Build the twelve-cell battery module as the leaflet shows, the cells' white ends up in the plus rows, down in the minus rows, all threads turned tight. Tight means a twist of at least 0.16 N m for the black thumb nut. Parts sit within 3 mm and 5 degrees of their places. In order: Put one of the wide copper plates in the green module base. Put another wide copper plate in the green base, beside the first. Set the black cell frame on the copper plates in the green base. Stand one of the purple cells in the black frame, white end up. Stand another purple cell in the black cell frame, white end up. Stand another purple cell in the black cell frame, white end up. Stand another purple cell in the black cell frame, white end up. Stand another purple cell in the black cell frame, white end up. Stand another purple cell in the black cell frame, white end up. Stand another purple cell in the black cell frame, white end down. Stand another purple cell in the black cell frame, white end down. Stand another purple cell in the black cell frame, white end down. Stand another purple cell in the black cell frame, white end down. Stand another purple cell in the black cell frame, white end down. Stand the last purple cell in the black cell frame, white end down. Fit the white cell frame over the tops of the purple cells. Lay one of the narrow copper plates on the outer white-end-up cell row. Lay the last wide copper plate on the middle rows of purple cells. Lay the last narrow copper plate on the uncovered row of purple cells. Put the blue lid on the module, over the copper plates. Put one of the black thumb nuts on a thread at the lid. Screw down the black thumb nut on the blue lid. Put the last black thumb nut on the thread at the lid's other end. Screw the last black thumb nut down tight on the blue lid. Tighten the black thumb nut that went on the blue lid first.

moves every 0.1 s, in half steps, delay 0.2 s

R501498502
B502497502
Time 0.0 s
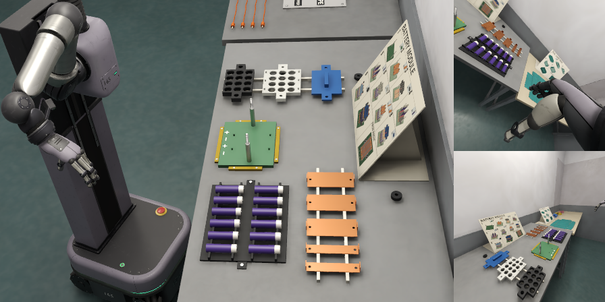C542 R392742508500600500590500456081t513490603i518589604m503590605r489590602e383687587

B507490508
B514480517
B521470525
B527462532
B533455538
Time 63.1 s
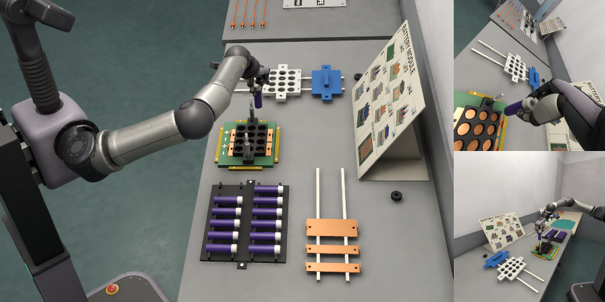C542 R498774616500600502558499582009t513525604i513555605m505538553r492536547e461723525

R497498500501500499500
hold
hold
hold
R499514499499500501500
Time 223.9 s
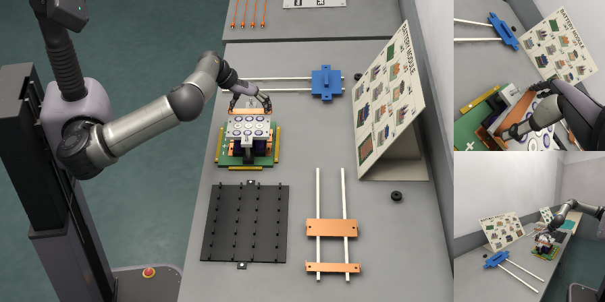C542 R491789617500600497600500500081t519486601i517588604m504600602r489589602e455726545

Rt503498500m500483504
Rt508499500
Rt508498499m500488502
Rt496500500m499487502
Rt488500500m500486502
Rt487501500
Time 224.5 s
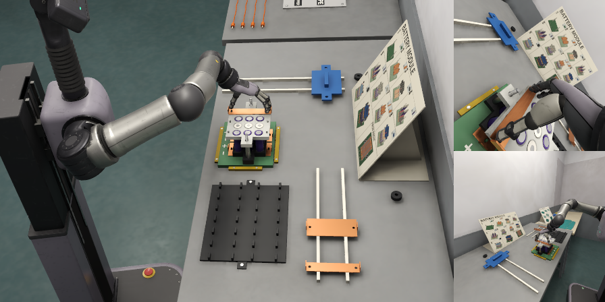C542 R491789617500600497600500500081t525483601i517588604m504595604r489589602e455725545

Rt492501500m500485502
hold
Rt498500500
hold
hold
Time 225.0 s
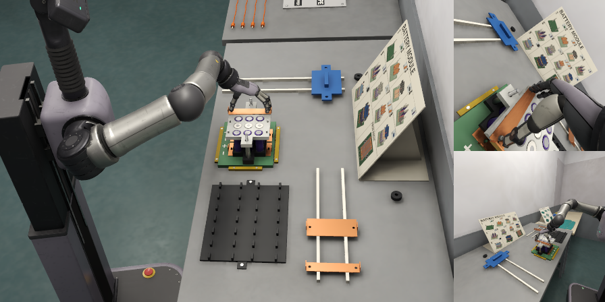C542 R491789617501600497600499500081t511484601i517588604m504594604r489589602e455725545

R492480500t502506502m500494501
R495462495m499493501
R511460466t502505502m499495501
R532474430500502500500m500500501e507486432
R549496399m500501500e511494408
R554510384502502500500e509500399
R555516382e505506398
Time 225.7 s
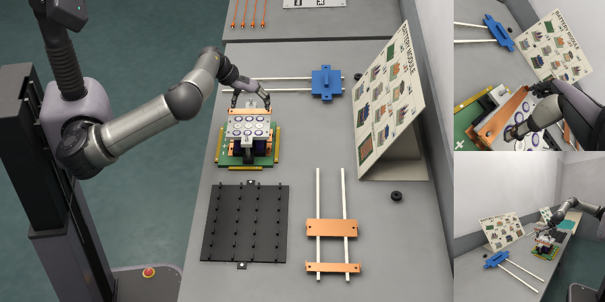C542 R494784610500600497600500499081t513490603i517588604m503588606r489589602e455722536

R555518382e499510399
R555518382500502498500e495512406
R555520382e490514411
R555518382e485514414
R555518382e483520419
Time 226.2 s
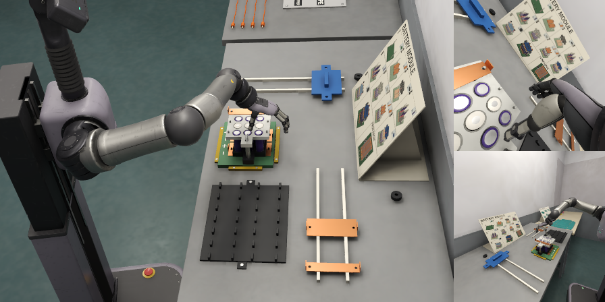C542 R506787584501600499600499498081t513490603i517588604m503589605r489589602e455724515

R555518382
R555518382500502500500
R555518382
R557518382
R555518382500502498500e480526449
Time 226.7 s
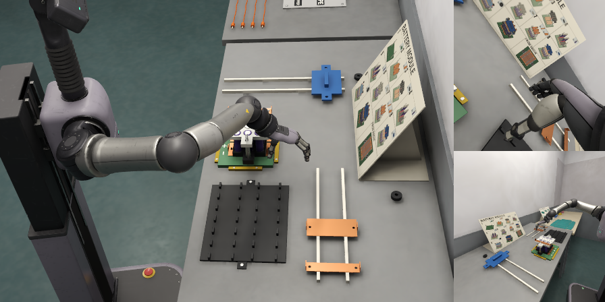C542 R519792558501600499600499498081t513490603i517588604m503589605r489589602e451728499

R557516382e482528456
R555518382e485528463
R554518384e489528472
R551524389e493532480
R548530403500502498500
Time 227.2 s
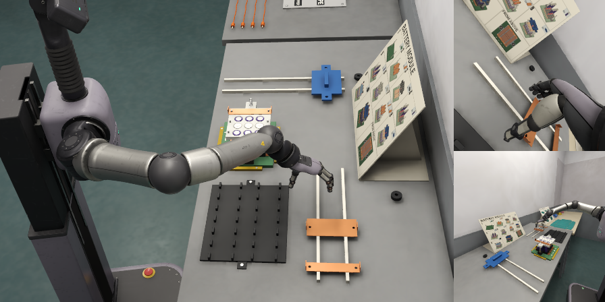C542 R531796533501600499600499497081t513490603i517588604m503589605r489589602e448733490

R532540432
R517544467
R504534491
hold
hold
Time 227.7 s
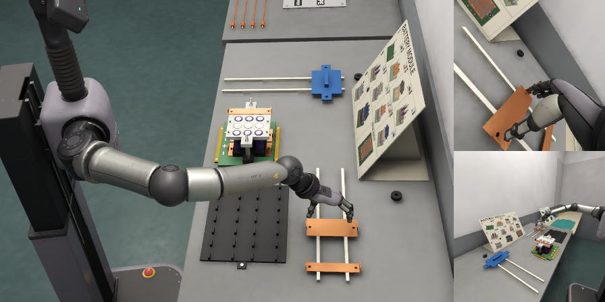C542 R539804516501600500600499496081t513490603i517588604m503589605r489589602e448739489

hold
hold
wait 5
R500506502
R503514505498498500500
R503522505
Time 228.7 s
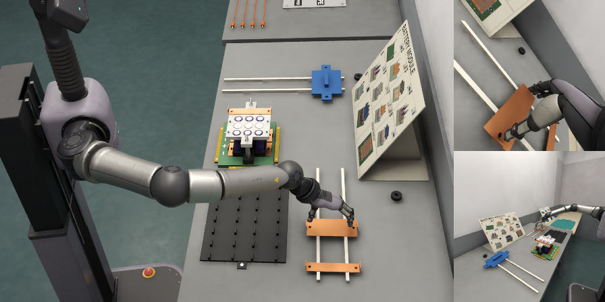C542 R539805516502600500600498496081t513490603i517588604m503589605r489589602e448740489

R503520503
R500514502
R498506501
R498500501500500500500
hold
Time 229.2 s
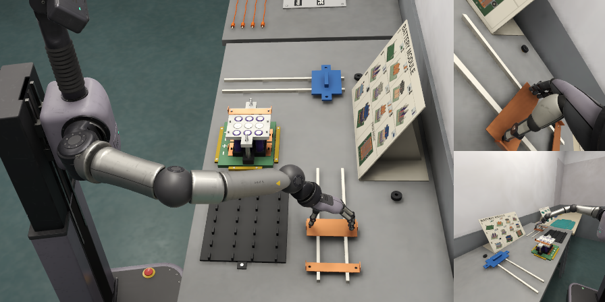C542 R540809517502600499600498497081t513490603i517588604m503589605r489589602e449741491

hold
hold
Rt500493497m500511498
Rt501487494
Rm500510498
Rt500491495
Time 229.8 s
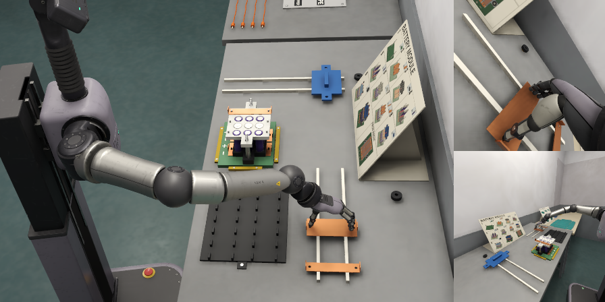C542 R540809517502600499600498497081t513487602i517588604m503595604r489589602e449741491

Rt501490494m500507498
Rt502490494m500511497
Rt504491494m500514495
Rt504492495m500517492
Rt504492496m500519491
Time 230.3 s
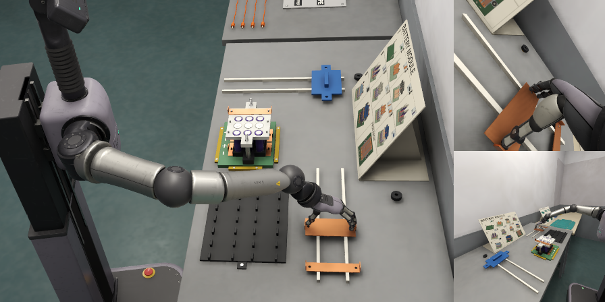C542 R540809516502600499600498497081t513482600i517588604m503596605r489589602e449741491

Rt504493497
hold
hold
hold
R497474503
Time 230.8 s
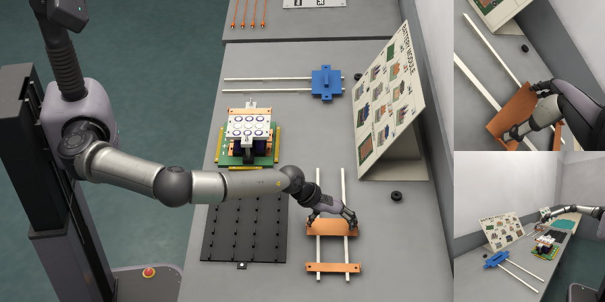C542 R540809516502600499600498497081t516487602i517588604m504601604r489589602e449741491

R497448505
R489414520
R476398539e486456488
R457404570e484454490
R445424593
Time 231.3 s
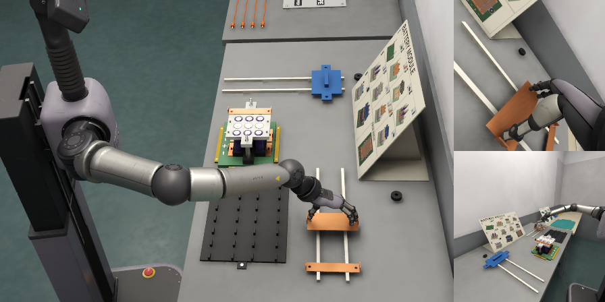C542 R539801518502600499600498497081t517487602i517588604m504602603r489589602e448736489

R436444612
R432458619
R428464622e506466526
R428468622e510470534
R428470622502498500500e514474541
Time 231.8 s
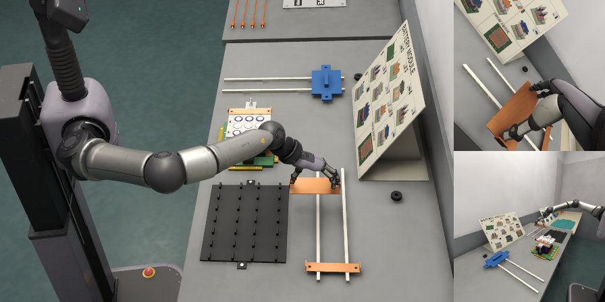C542 R527786539502600499600498497081t517487602i517588604m504602603r489589602e447727492

R428476622e518472552
R427478624e520474561
R427482624e521478569
R427488624
R427492624
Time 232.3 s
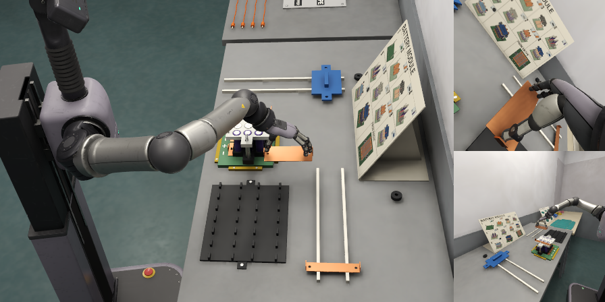C542 R512781565502600500600498497081t517487602i517588604m504602603r489589602e451721503

R427494626
R427496624e512486598
R430498622e510496599
R434504613e507504595
R450520584502498500500
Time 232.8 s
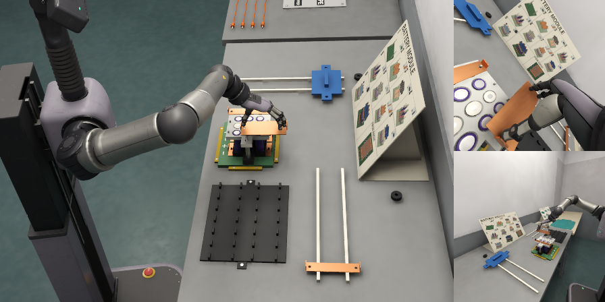C542 R497780591502600500600498497081t517487602i517588604m504602603r489589602e454717523

R469534550
R486530521
hold
hold
hold
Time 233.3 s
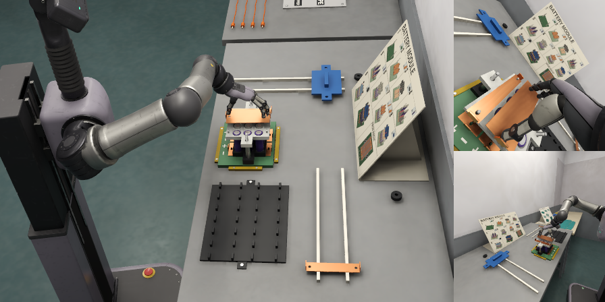C542 R489785605501600500600499498081t517487602i517588604m504602603r489589602e455720533

R498498500
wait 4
R498498500
hold
hold
R498498500498502500500
R499498498498502501500
R499500498497502503500
R500504498
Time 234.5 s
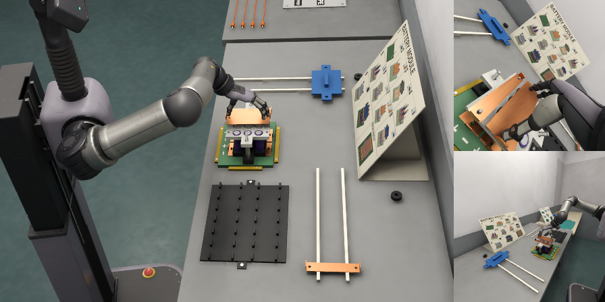C542 R489785605501600500600499498081t517487602i517588604m504602603r489589602e455720533

R500508500
R498512501
R498512501
R498512501
R498512500
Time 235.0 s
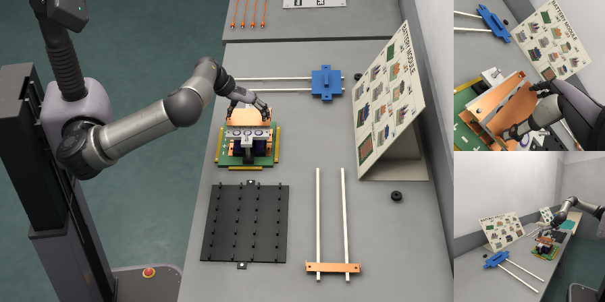C542 R489787605500600499600500497081t517487602i517588604m504602603r489589602e455720534

R498514500
hold
R498498500
hold
hold
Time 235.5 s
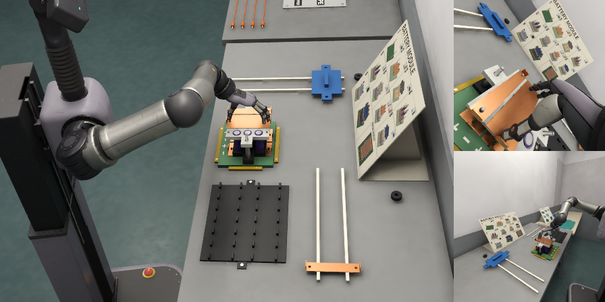C542 R489789605500600499600500497081t517488602i517588604m505602603r489589602e455721534

hold
hold
hold
Rt498490496m499496501
Rt501496499m498487503
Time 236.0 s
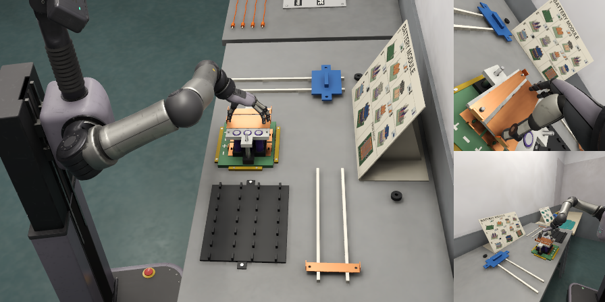C542 R489789605500600499600500497081t517488602i517588604m505602603r489589602e455721534

Rt503497499m498488503
Rt502497499
Rt498497499
Rm500496500
hold
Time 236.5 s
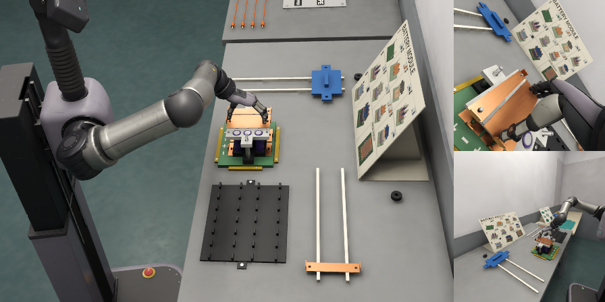C542 R489789605500600499600500497081t518486602i517588604m503591606r489589602e455721534

hold
hold
R496478501t495505501m501501499
R497458495t494506501
R507440473t494506501
R520440445t499502501
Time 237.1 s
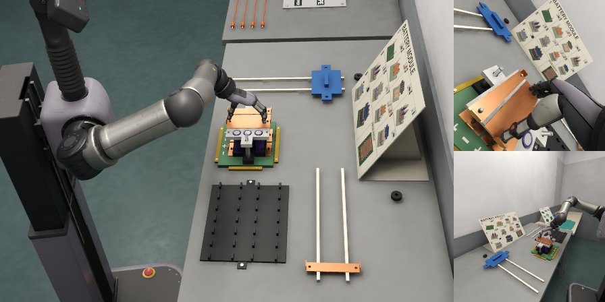C542 R489786605500600499600500497081t513489603i517588604m503588605r489589602e455719534

R534464414t501499500e492486417
R542490393t502498500e494502403
R545512381498500500500e493514397
R545520379e486516400
R545522379499500498500e482518402
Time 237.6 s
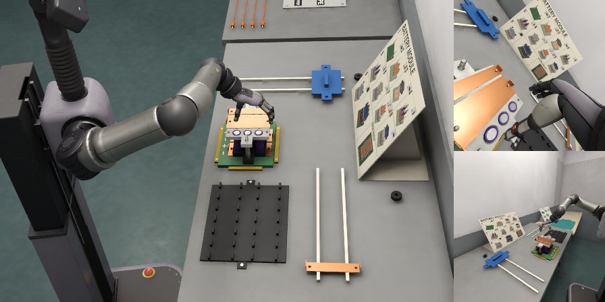C542 R496780587500600499600500497081t513490604i517588604m504589605r489589602e453717517

R545522379e477522405
R547520380
R547520380
R547520380
R545518381e466528429
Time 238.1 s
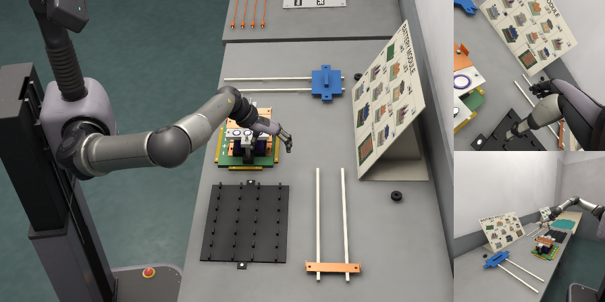C542 R506785561501600499600499497081t513490603i517588604m504589605r489589602e448721497

R545518381e467534434
R545520379e467532442
R547520380e469528451
R547520380500500498500
R547518382
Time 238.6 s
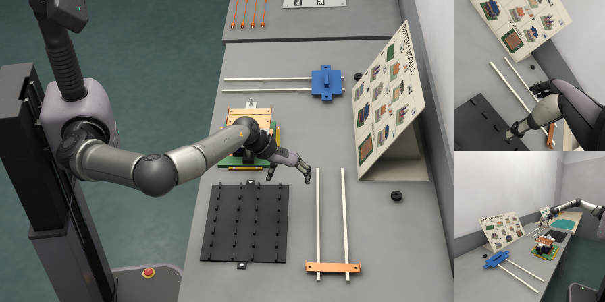C542 R516789534501600499600499497081t513490603i517588604m504589605r489589602e441727483

R545520381
R545520381
R547520380499502498500
R547518380e497532489
R547520382e501536494
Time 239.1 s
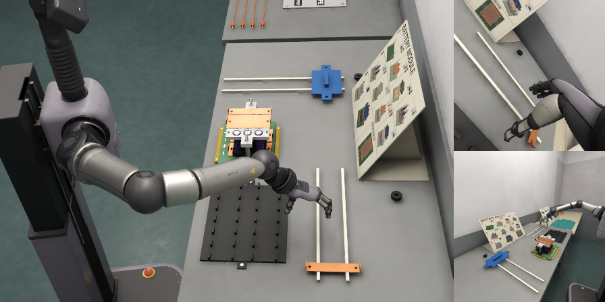C542 R527794509501600499600499497081t513490603i517588604m504589605r489589602e437732477

R543524387e512536503
R538532400
R526542432
R513544466
R502534490
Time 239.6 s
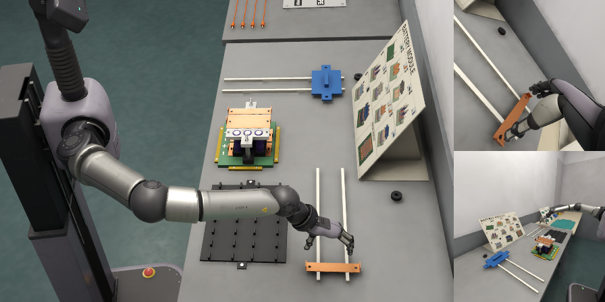C542 R536800485502600499600498497081t513490603i517588604m504589605r489589602e439739478

hold
R498502501500500498500
hold
hold
hold
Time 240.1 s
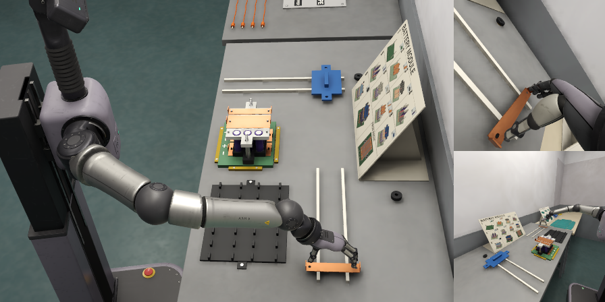C542 R536805484502600499600497497081t513490603i517588604m504589605r489589602e440742479

hold
hold
hold
R499498504
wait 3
R499506504500500502500
R500516506
R500524506
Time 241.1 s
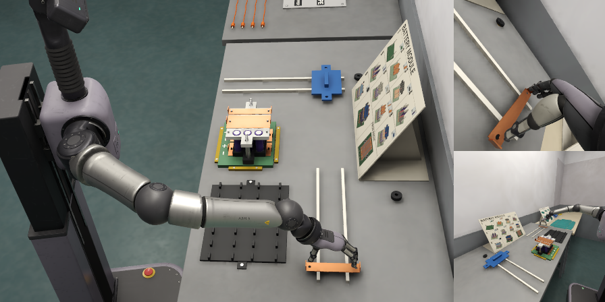C542 R537805484503600499600497497081t513490603i517588604m504589605r489589602e440742479

R499524506
R497516503
hold
hold
hold
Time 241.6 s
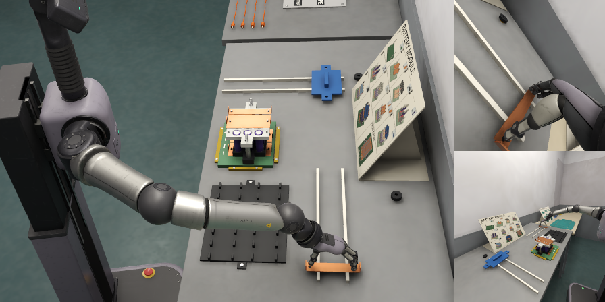C542 R537809485502600499600498497081t513490603i517588604m504589605r489589602e441743480

Rt500495498m500509499
Rt501487494m500511498
Rt501488495m500510498
hold
Rt501494497m499507498
Rt502492496m499510497
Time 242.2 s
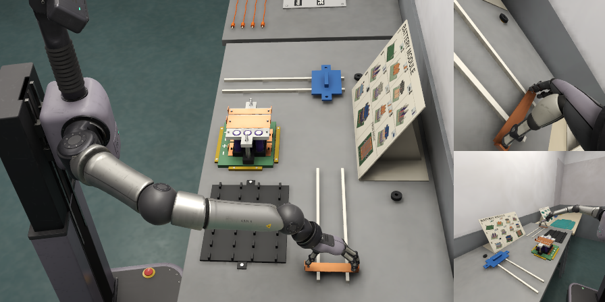C542 R537809485502600499600498497081t513483601i517588604m504597604r489589602e441743480

Rt503490494m499512496
Rt503488493m499514494
Rt503487492m499517492
Rt503486491m499518491
hold
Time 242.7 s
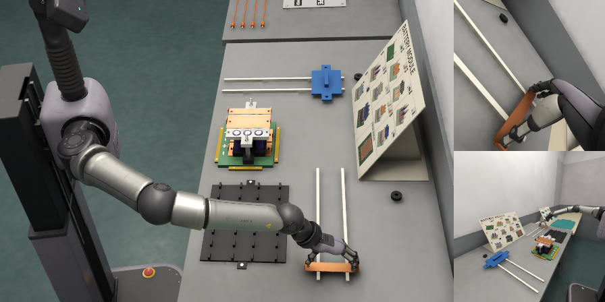C542 R537809485502600499600498497081t514483601i517588604m503597605r489589602e441743480

hold
R500476502
R496456507
R485442535
R468444568e478464482
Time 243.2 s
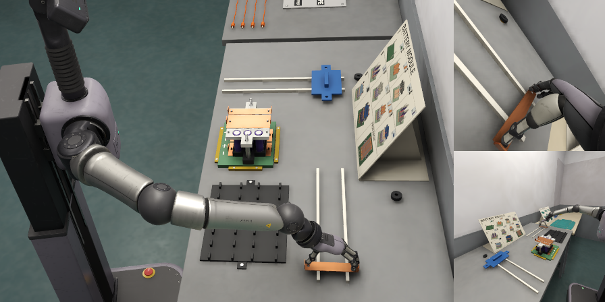C542 R537807485502600499600498497081t515484601i517588604m503597605r489589602e441742480

R454452598
R447460612
R445466618
R445468620
R445470620e502476509
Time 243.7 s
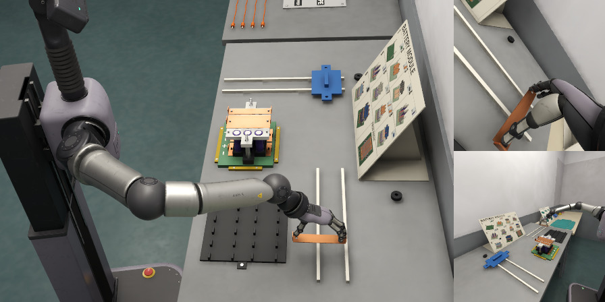C542 R528797504502600499600498497081t515484601i517588604m503597604r489589602e437734477

R445470620e509480515
R445470620
R447468621500498500500
R447468621
R447468621
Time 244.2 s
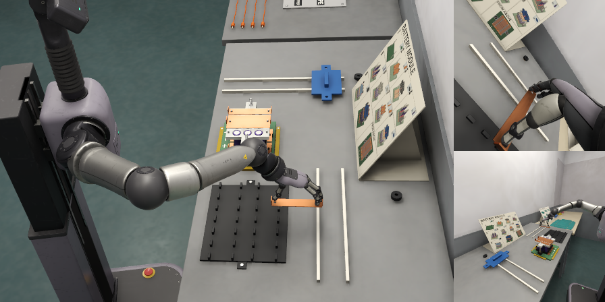C542 R517791529502600499600498497081t515484601i517588604m503597604r489589602e439728480

R445470620e529474549
R445470618
R445470618
R445468618502498500500
R445468620e528470575
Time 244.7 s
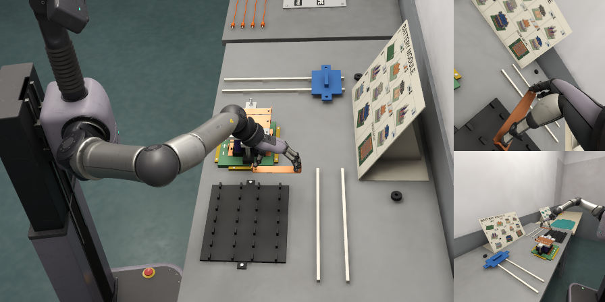C542 R505785555502600499600498497081t515484601i517588604m503597604r489589602e445721492

R445468620e528474584
R445470620e527478589
R445474618
R449492611
R454512598500498500500
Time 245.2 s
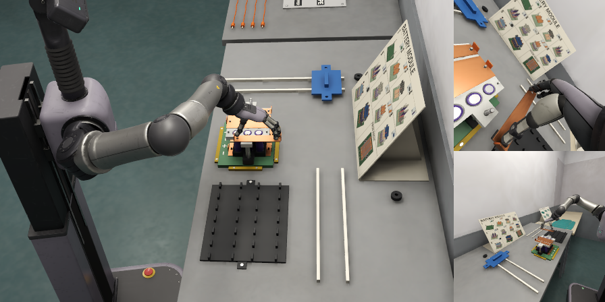C542 R494778580502600500600498498081t515484601i517588604m503597604r489589602e450715509

R468532568
R483542535e515520539
R495534511
hold
hold
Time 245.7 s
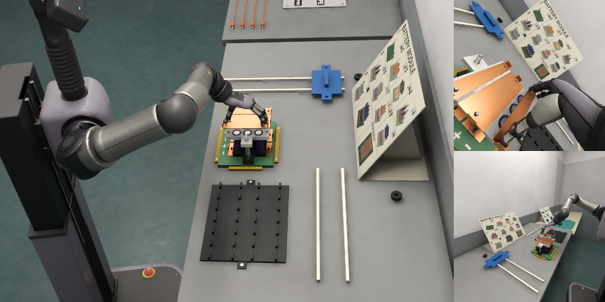C542 R488784594502600499600498499081t515484601i517588604m503597604r489589602e453716522

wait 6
R498500500
hold
hold
hold
hold
R502498500504502499500
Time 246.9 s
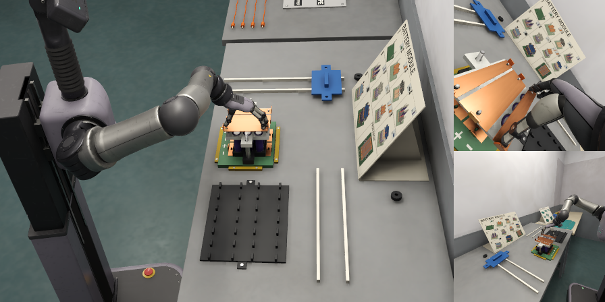C542 R488785593502600500600498499081t515484601i517588604m503597604r489589602e454717522

R506500500509504498500
R506504500
R502510500
R500512502
R498514501
R498512501
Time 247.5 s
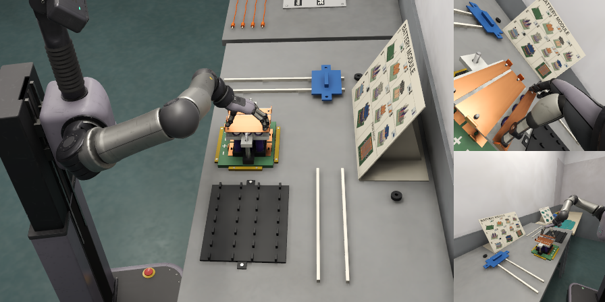C542 R489786593503600504600498497081t515484601i517588604m503597604r489589602e454718521

R498514500
R498514501
R498512501
hold
R498498500
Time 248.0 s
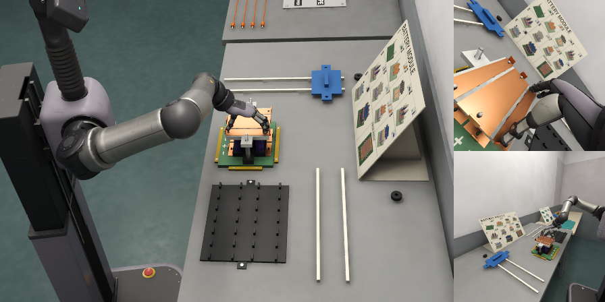C542 R489789594503600504600497497081t514484601i517588604m504597604r489589602e455719522

Rt505494498m499506498
Rt507494498m499509497
Rt507494497m498512495
Rt506493496m498515493
Rm497517492
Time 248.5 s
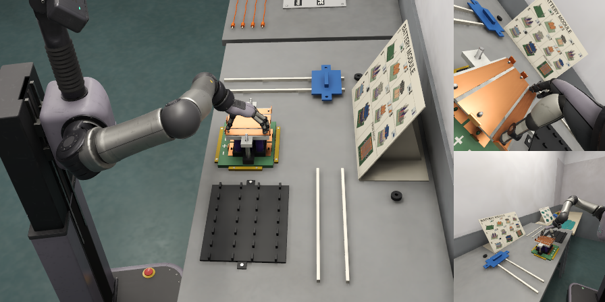C542 R489789593503600503600498497081t518485602i517588604m504598604r489589602e454719522

Rt496491495m498497499
Rt491489494m498493500
Rt491490495m499494500
R498500501t495492496
Rt504493496m500499500
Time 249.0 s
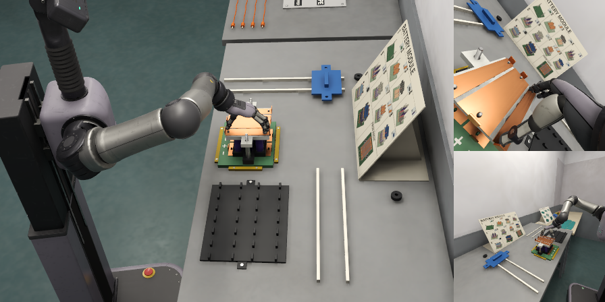C542 R489789593503600504600497497081t514481599i517588604m502594604r489589602e454719522

Rt507493496m499498500
Rt508493496m499497499
Rt508492496
Rt508492495m500497499
Rt507493495m499497500
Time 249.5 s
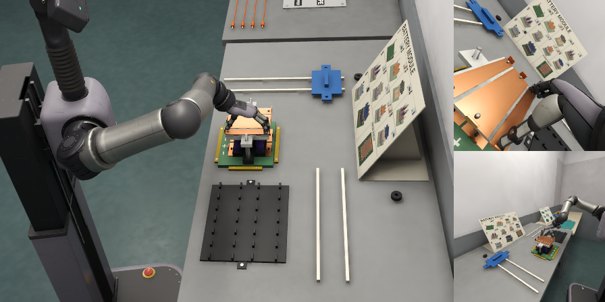C542 R490789593503600503600497497081t519480599i517588604m501591603r489589602e454719522

Rt503493496
Rt502493496
Rt500493496m500499500
hold
R493494502t493511504m503501502
